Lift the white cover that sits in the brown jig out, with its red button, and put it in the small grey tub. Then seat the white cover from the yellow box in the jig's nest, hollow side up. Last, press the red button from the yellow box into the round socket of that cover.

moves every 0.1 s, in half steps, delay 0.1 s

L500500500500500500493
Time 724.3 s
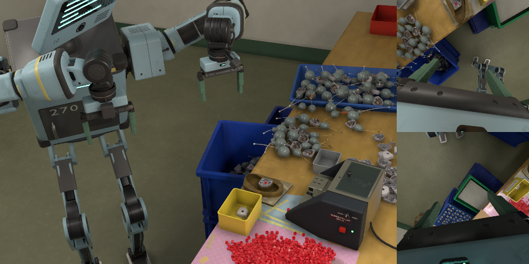C533 R429695548500600499595500531110e353654549 L506701606500600501405500469110e519659680

L509514489500506500500
L523534474500518500485
L536554457500528500500
L543566446500534500489
L548572440498536500500
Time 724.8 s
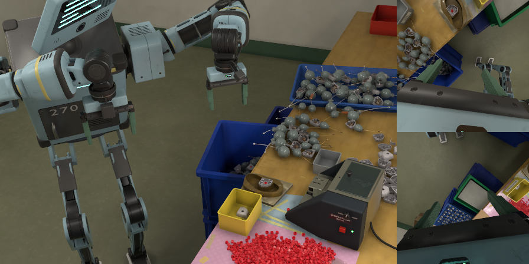C533 R429695548500600499595500532110e353654549 L511710599499600501401500483086e519659676

L548574438498538500490
L548574440498538498500
L548574440498538498490
L548574438498538500500
L550574438498538500491
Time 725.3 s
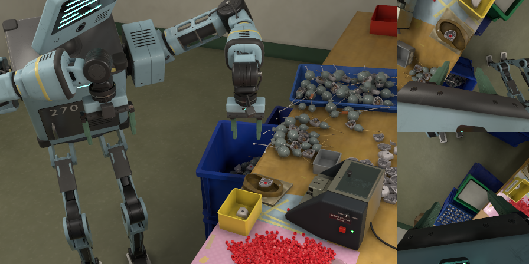C533 R429695548500600499595500532110e353654549 L525729584500600501402500518061e521657660

L546576442498538500500
L541578448496536500500
L530574461496526500500
L516562479
L505540492
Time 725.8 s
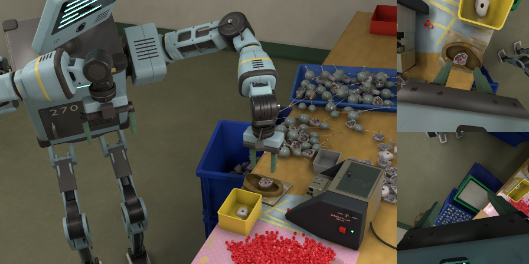C533 R429695548500600499595500532110e353654549 L535750571499600501411499545052e521663641

L500516498
hold
hold
hold
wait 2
L504512502500500500495
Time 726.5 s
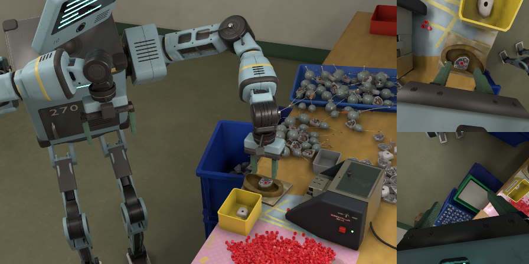C533 R429695548500600499595500532110e353654549 L535753571500600500411500545052e521665639

L508524503
L508530503
L504528502
L500524502
L500522500
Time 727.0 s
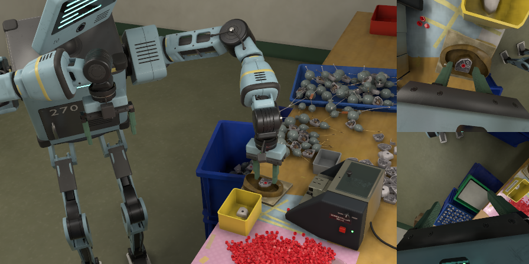C533 R429695548500600499595500532110e353654549 L537759572500600500411500545047e521668638

hold
L500504500
hold
L500500500500500500479
hold
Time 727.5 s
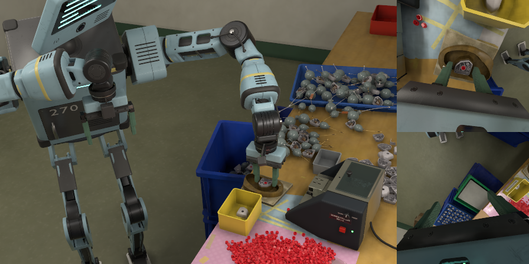C533 R429695548500600499595500532110e353654549 L537761572500600500411500545047e521669637

hold
hold
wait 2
L500478500
L502456502
L512446505500494500500
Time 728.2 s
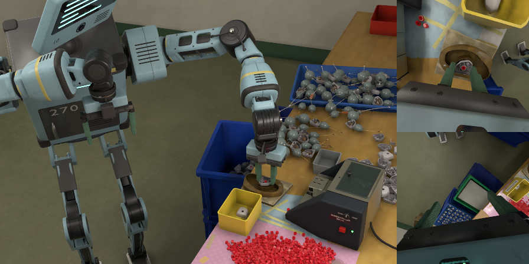C533 R429695548500600499595500532110e353654549 L537758571500600500411500545034e521668638

L523450510500486498500
L537468516498476498500
L544488518496470498500
L550498521496466500500
L554500521496464498500
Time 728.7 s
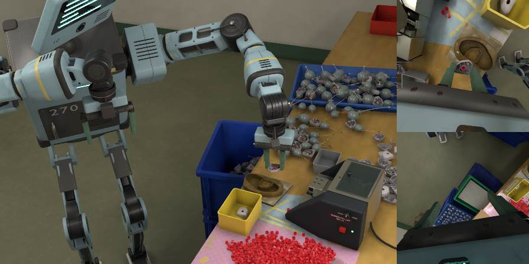C533 R429695548500600499595500532110e353654549 L545750575501600498404502527034e522665643

L554500523496464498500
L554502523496466498500
L554502523496466498500
L554502521496464498500
L552500521496464498500
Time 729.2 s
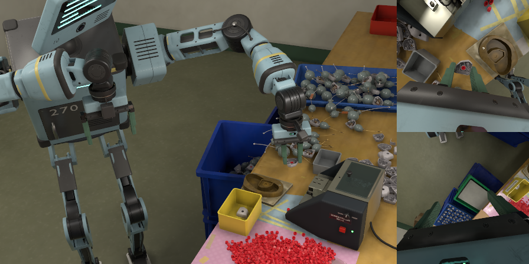C533 R429695548500600499595500532110e353654549 L559750581504600495400504495034e523668647

L554500523496464498500
L554502523496466498500
L554502523496466498500
L554500521496466498500
L554500521498464498500
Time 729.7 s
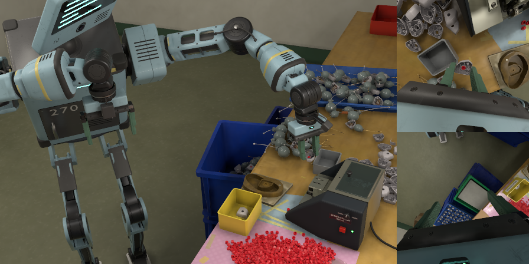C533 R429695548500600499595500532110e353654549 L574750588508599494407505462034e524670648

L552502521496464498500
L552502521496466498500
L552502523496468498500
L544500518496470498500
L527500511498482498500
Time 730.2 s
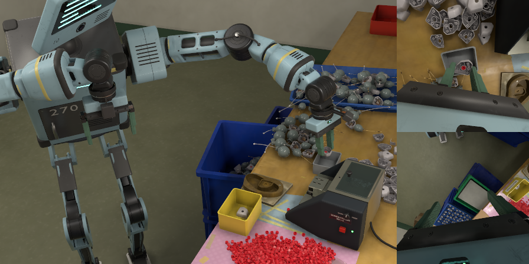C533 R429695548500600499595500532110e353654549 L588751594512599494424505435034e524674645

L510500503
hold
hold
hold
L496520502
L492540501
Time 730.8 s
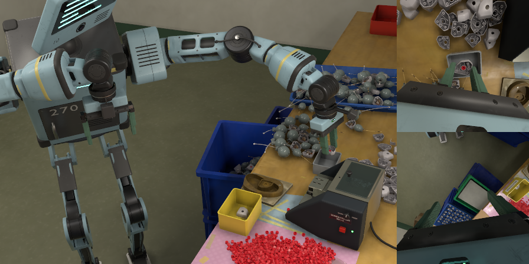C533 R429695548500600499595500532110e353654549 L590751595513599494428505431034e524676643

L496554500
L498556500
L500546500
L500530500500500500510
L500514500500500500508
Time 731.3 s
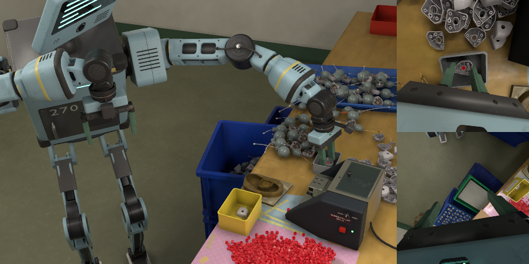C533 R429695548500600499595500532110e353654549 L589764595513599495428506431034e524681641

hold
L500500500
hold
hold
R510508501493492493496 L500476500
R520514500485484485491 L498450500500500500503
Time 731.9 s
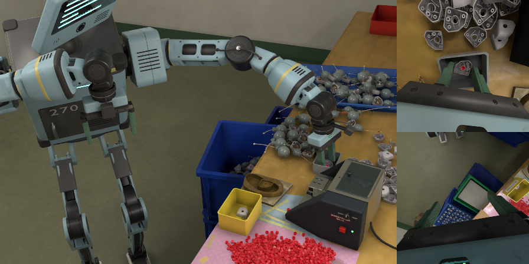C533 R429695548500600499595500532108e353654549 L589764595513599495428506431042e524682641

R524518502482478480500 L492430495500502500500
R524518502482478480496 L485428489500506500500
R526518500482478480500 L464450475502518502500e495460508
R528518501482478480495 L441478460504530502500
R528518501482478480500 L430494449506536503500
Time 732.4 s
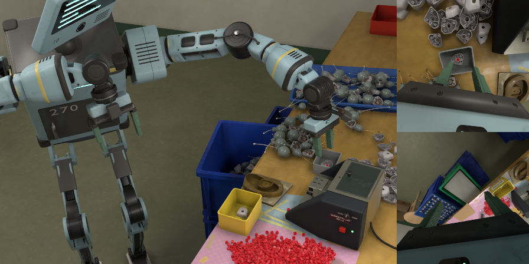C533 R436699549520597484586491551092e349656547 L583749591512599494421505438045e524673645

R526518502482478480495 L427500447504536502500
R526518502482478480500 L425500447504536502500
R528518503482478480496 L426498449504536502500
R528516503480478480500 L426498449504536502500
R526516504480478480495 L426500449504536502500
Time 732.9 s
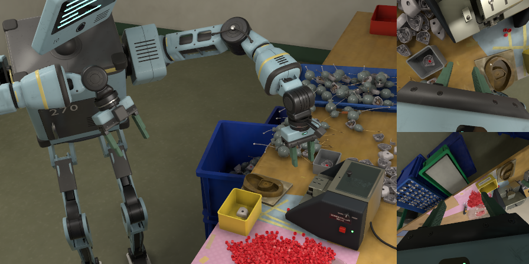C533 R443704549541588475571487569083e346660544 L564749577508600494405506468045e522668642

R526516504482478480500 L426500449504536502500
R528516505482478480495 L426500449504536502500
R528516505482478480500 L426498449504536502500
R526514504482478480496 L426498449504536502500
R526516504482478478500 L426500449504536502500
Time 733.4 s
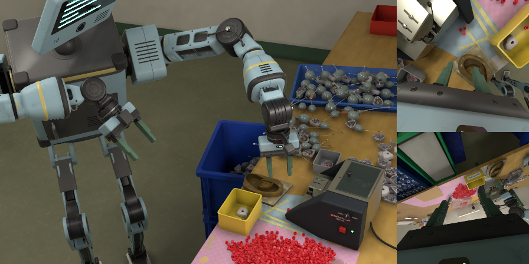C533 R450708550562573471553489584069e344665542 L544748562504600496400504502045e519665633

R526516506482478478495 L426500449504536502500
R525514508482478480500 L426500449504536502500
R526514506482478480496 L426498449502534502500
R524514506482478480500 L426498451502534502500
R520512506484480482500 L430500453504534502500e478512460
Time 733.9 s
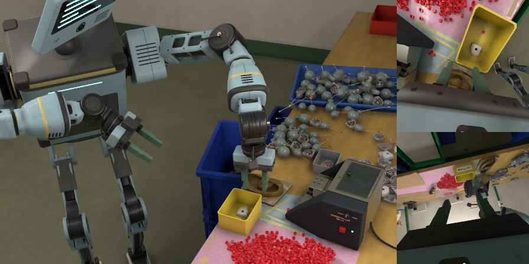C533 R457712552578557474534495594060e342674539 L527748550502600498405502532045e513664621

R512508505491488489500 L447512463504526502500e487528469
L468522477502516502500e496532482
Re500496500 L487516491500508502500
hold
hold
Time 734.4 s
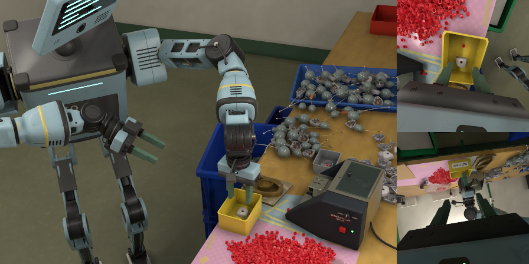C533 R460714553585548478525500597060e341680539 L515751541500600500414500551045e510669613

hold
L500500500
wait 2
L507514507500492500500
L515530511500486500500
L513552509
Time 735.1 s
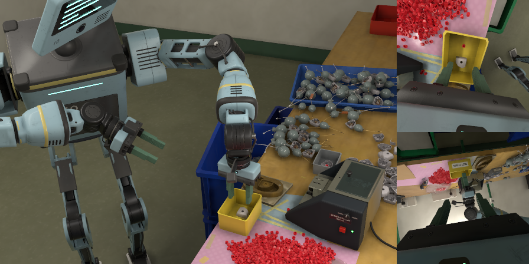C533 R459714553585548478525500597060e341679539 L515751541500600500413500550045e510670614

L506562503
L500554500
L498538500
L500526500
L500522500
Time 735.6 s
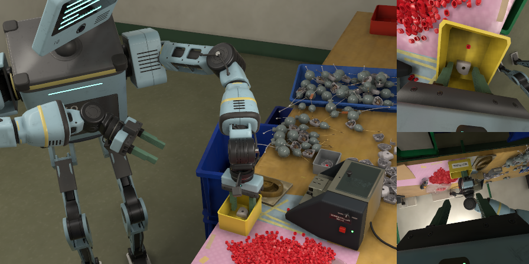C533 R460714553585548478525500597060e341679539 L517765543500600500411500545045e510676612

L500512500
hold
hold
L500502502
L500500502
L500498502
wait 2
L500500498500498500481
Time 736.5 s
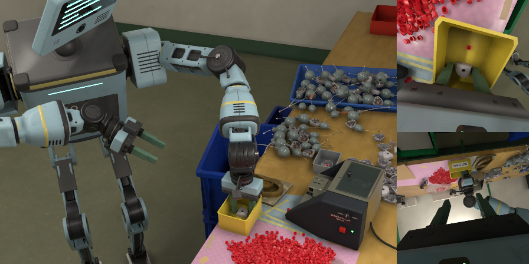C533 R459714553585548478525500597060e341679539 L517767543500600500411500545045e510677611

hold
L500500500500500500500
hold
L500496500
L500478500500500500491
L500456500
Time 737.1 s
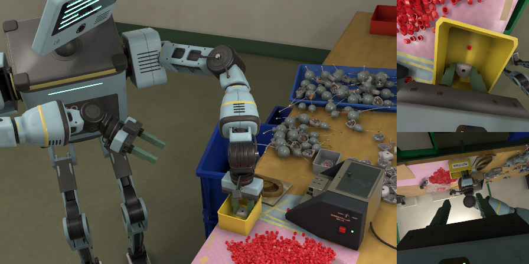C533 R460714553585548478525500597060e341679539 L517767543500600500410500545034e510677611

L500430500
L496414502
L488420501503498506500
R504502498 L478438502507496513500
R521512494 L464456501508492521500
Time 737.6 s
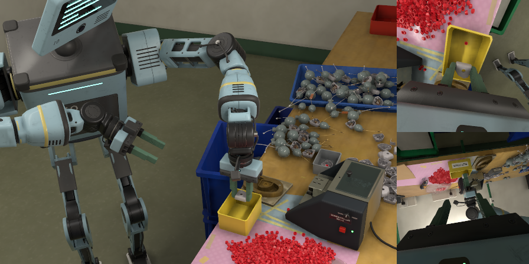C533 R459714553585548478525500597060e341679539 L516751543499600500410499544034e511668615

R539524490 L454468500510488527500
R560536484 L450476501513488529500
R574542479 L448474501513488529500
R580546479 L446472501511488529500
R578546479498500500500 L448474501511488529500e501520492
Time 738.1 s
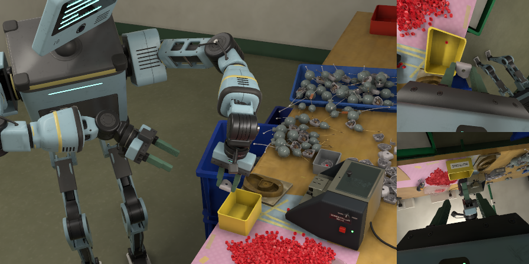C533 R472721550585548478525499597060e352684541 L504740543475596508410473534034e509668613

R566538482 L454476502511488529500e502522496
R547528486 L462480500510490525500e500516498
R525516492 L474486500505494515500
hold
hold
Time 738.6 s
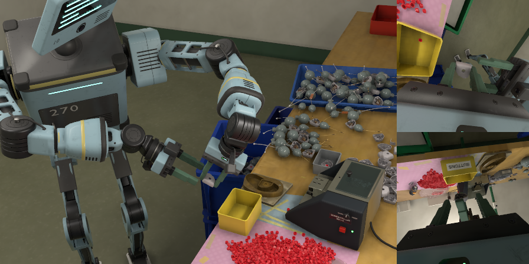C533 R487730546585548478525500597060e365690548 L493734543453588513415452522034e510672612

hold
R502500500
hold
hold
hold
R515506493
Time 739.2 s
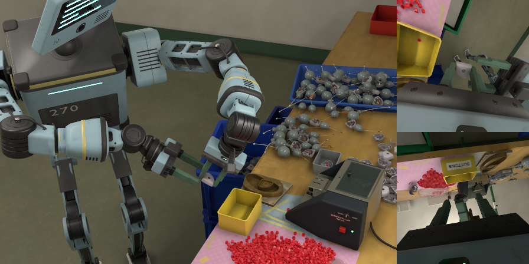C533 R487729546585548478525500597060e365690548 L493734543453587512415451522034e510672612

R532512485
R540516484
R536514485
R519508490
R506502497
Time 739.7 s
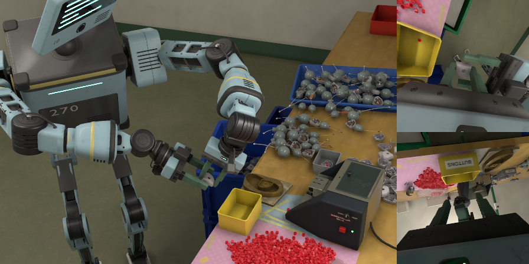C533 R494732543585548478525500597060e372691552 L493734543453587512415452522034e510672612

hold
R500500500500500500467
hold
hold
hold
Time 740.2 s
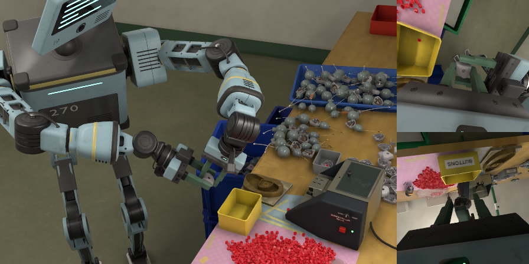C533 R495733542585548478525500597040e373691553 L493734543453587512415452522034e510672612

hold
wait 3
L500500502500500500516
hold
hold
hold
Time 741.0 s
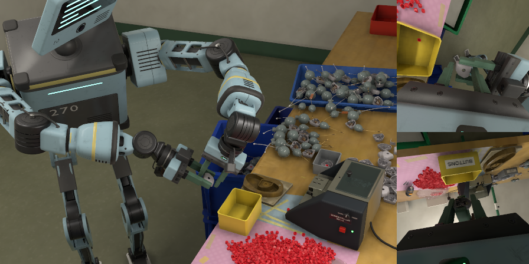C533 R495733542585548478525500597035e373691553 L493734543453587512415452522049e510672612

L506490497
L516470496e498500496
L523456494e497498492
L525454494e495496493
R500500500521512494500 L519466494
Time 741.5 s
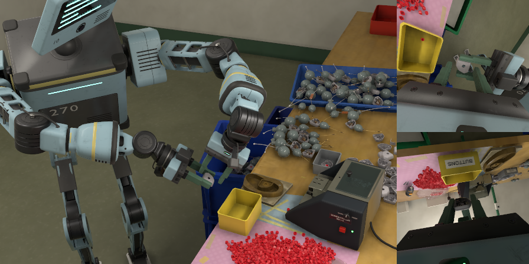C533 R495733542585548478525500597035e373690553 L496728543453587512415451522050e509672611

R500500500556532485500 L508484497
R500500500578546479500
R500500500587552476500
R500500500589552474500
R500500500589550474500
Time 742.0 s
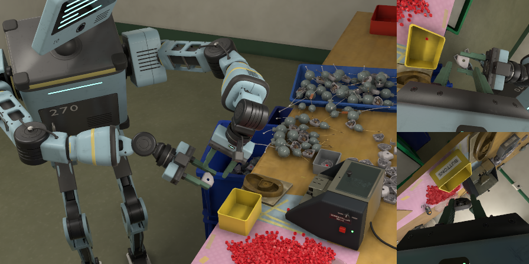C533 R495733542584549478548450572035e372701553 L498724542453587512415452522050e508671610

R502500500589550476500
R502500502589552476500
R502500500587552476500
R500500500587552476500
R500500500587550476500e506530521
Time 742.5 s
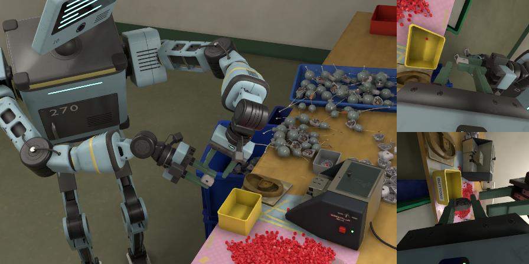C533 R495733542585549478546413485035e372717559 L498724542453587512415452522050e508671610

R500500500589552474500e501512508
R500498500589552474500e502504502
R500500500589550476500e502502502
R500500500589550476500e502502502
R500500500589552476500e500500500
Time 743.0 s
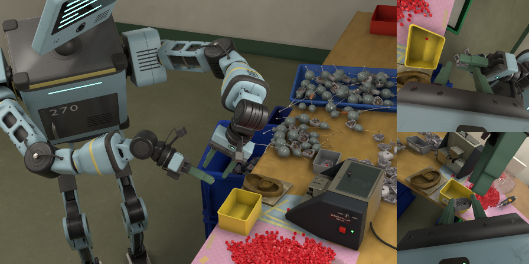C533 R495733542585548478504453412035e373721562 L498724542453587512415452522050e508671610

R500500500568540482500e500496496
R500500500533520491500
R500500500
hold
hold
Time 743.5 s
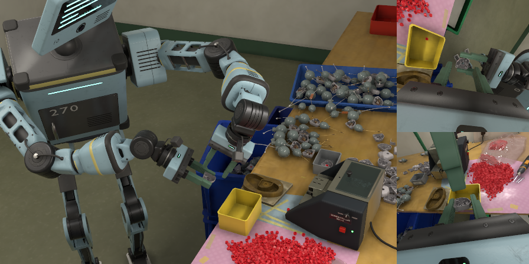C533 R495733542584548477474500403035e373721562 L498724542453587512415452522050e508671610

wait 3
L495514508
L489526513
L485532515
L483532512
L485530509
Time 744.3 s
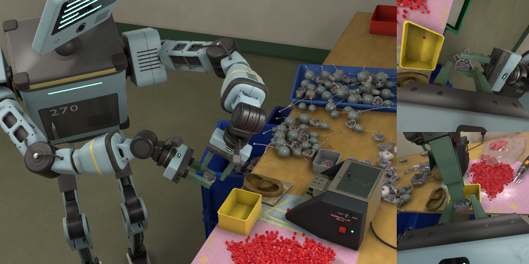C533 R495733542584548477474499403035e373721562 L496728544453587512415452522050e510672613

L489524505
L494512503
L498504502
hold
L500500500500500500477
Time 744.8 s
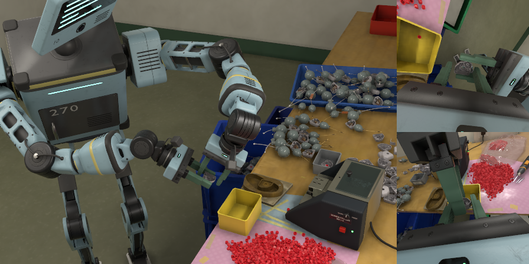C533 R495733542584548477474499403035e373721562 L493733545453588512415452522050e512673614

hold
hold
hold
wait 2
R500500500502500500520 L500500500500500500490
hold
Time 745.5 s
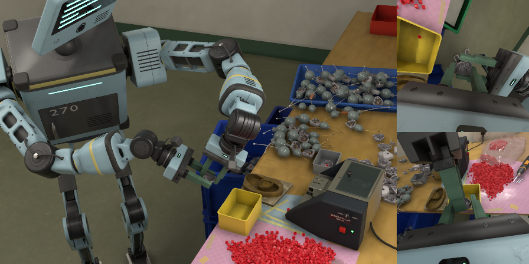C533 R495733542584548477474499403035e373721562 L493733545453588512415452522035e512673614

hold
hold
R490494503
R471482509
R447470513 L510504501500500498500
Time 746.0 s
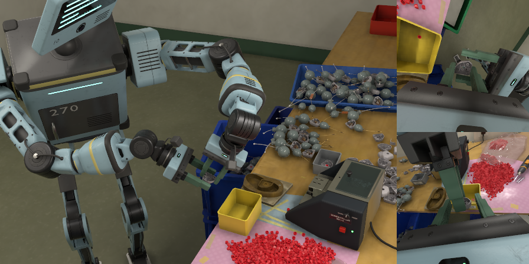C533 R494732542584549478474500403055e373721562 L494733545453588512415452522034e512673614

R428460519 L528512505498502496500
R418456520 L551522517495506489500
R412458520e429506465 L573526535492510479500
R406466517 L586526550489512471500
R402474515 L587526554487512469500
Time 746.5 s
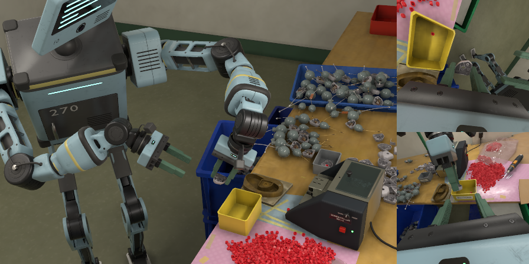C533 R475722547585548477474500403055e357725554 L504737549461591511413459527034e514674618

R401482511 L589526555489512469500
R401488507 L589526553489514469500
R401490507 L586528550489514469500
R399492507 L580532548489512471500
R407492505 L563538538492510477500
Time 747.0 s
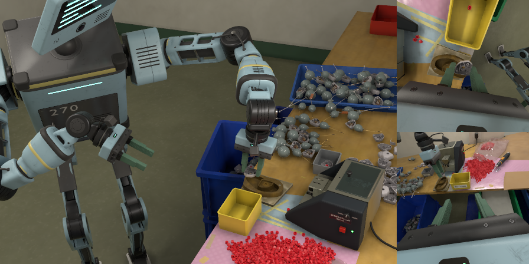C533 R449717550585548477474500403055e336729548 L527745564490599504410489541034e522673636

R425494505 L534542521
R454496502e452494495 L513534507
R480500500 L504518502
L500504500498500500500
hold
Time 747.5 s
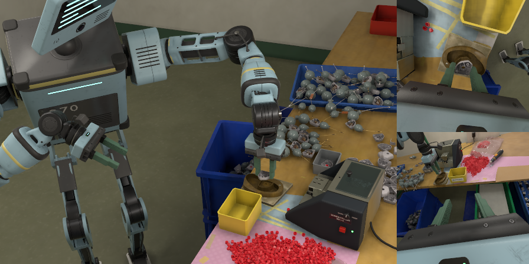C533 R432716550584548477474500403055e321729547 L536753570500600501411499545034e524675642

hold
hold
hold
hold
L504514504
L505528509500502500500
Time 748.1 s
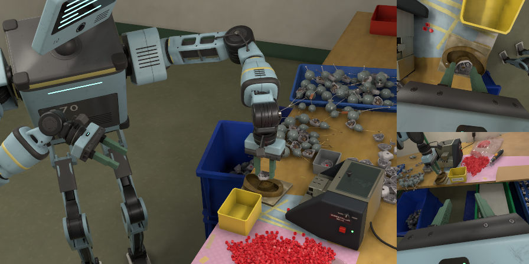C533 R432716551584549477474500403055e321729547 L536753570500600500411500546034e524675642

R500500500 L505534509
L504530504
L502524502
L500516500
L500510500
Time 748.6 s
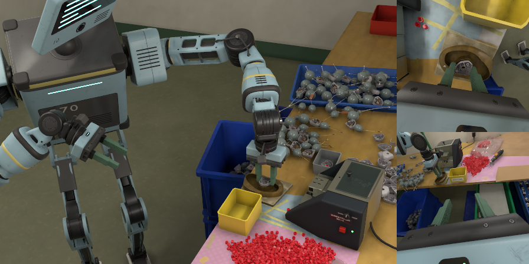C533 R432716551584549477474500403055e321729547 L537761571500600500411500546034e524678642

L500508502
hold
hold
hold
L500500500
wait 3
L500500500500500500511
hold
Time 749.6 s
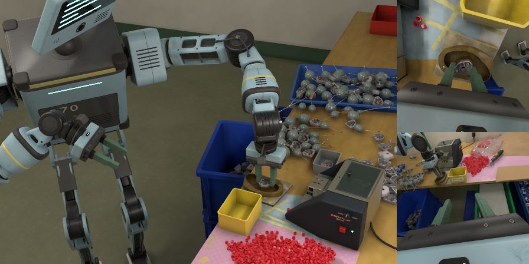C533 R432716551584549477474500403055e321729547 L537762571500600500411500546034e524678642

hold
hold
L500494500
L500476500
L498454498
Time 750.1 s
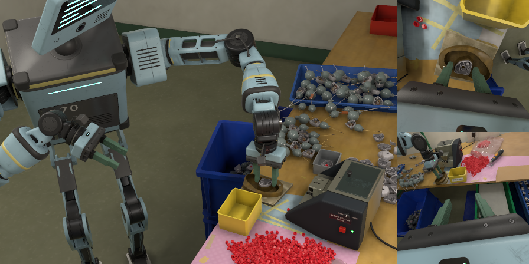C533 R432716550584549477474500403055e321729547 L537761571500600500411500546045e524678642

L493432489
L480432474500500500493
L463458446
L453486427502500500487
L447498421
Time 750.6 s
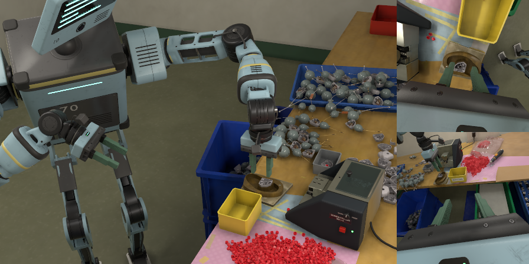C533 R432716551584549477474500403055e321729547 L531747563500600500411500546033e522672639

L445500421500500500495
L445500421
L445500419500498500494
L447500421
L454506431
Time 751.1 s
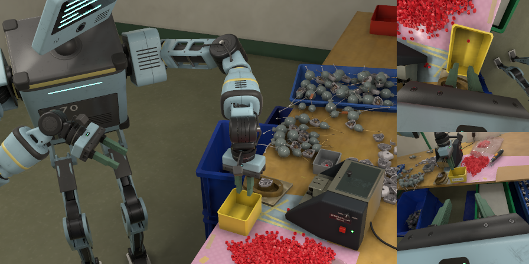C533 R432716550584549477474500403055e321729547 L517747541500600501411500546021e513671617

L468516455
L484520476
L495512491
hold
L500500500
